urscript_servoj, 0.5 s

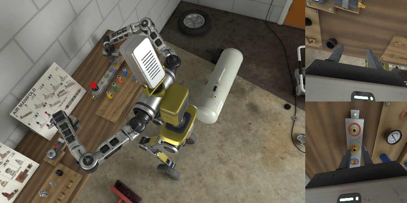R joints 111 35 -124 80 -69 73 -67, 524 -226 868, 0 0 -100, -97 -25 0, 33. L joints 122 73 -110 104 101 -98 30, 399 375 957, 0 0 -100, 0 -100 0, 70. Torso joints 316. Base. Camera -395 591 2234, 32 -40 -86, -88 -46 -12
servoj([1.9436, 0.6090, -2.1570, 1.4016, -1.1965, 1.2790, -1.1712]) # right
rq_move(179) # right
servoj([2.1313, 1.2708, -1.9194, 1.8129, 1.7706, -1.7156, 0.5278]) # left
rq_move(94) # left
set_torso([0.316])
set_base([0.000, 0.000, 0.0000])

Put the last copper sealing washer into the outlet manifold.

servoj([2.0595, 0.9882, -2.1671, 1.8230, -1.3570, 1.3337, -1.1767]) # right
servoj([2.1335, 1.2698, -1.9181, 1.8113, 1.7722, -1.7187, 0.5274]) # left
set_torso([0.315])
set_base([0.000, 0.000, -0.0002])
